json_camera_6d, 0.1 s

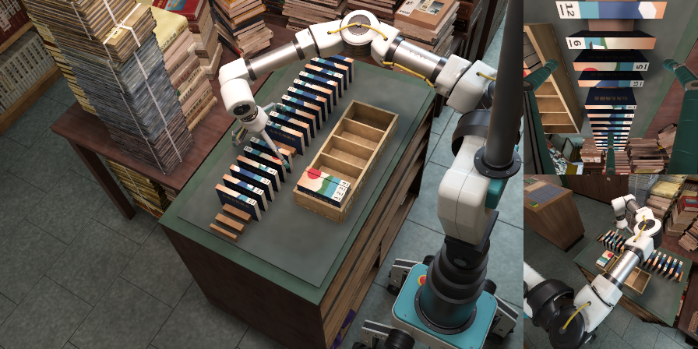R 23 -107 1620, 29 32 90, -50 -75 43, 175, tips 0 -110 191, 95 55 191, -95 55 191. Base. Camera 1397, -15 -56 -81
{"arm": {"position": [0.023, -0.107, 1.620], "rotation": [-0.812, 0.581, 0.058, -0.505, -0.748, 0.431], "gripper": 0.175, "thumb": [0.000, -0.110, 0.191], "index": [0.095, 0.055, 0.191], "middle": [-0.095, 0.055, 0.191]}, "base": [0.000, 0.000, 0.000]}

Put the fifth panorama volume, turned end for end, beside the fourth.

{"arm": {"position": [0.024, -0.103, 1.624], "rotation": [-0.812, 0.581, 0.058, -0.505, -0.748, 0.431], "gripper": 0.175, "thumb": [0.000, -0.107, 0.193], "index": [0.092, 0.054, 0.193], "middle": [-0.093, 0.054, 0.193]}, "base": [0.000, 0.000, 0.000]}
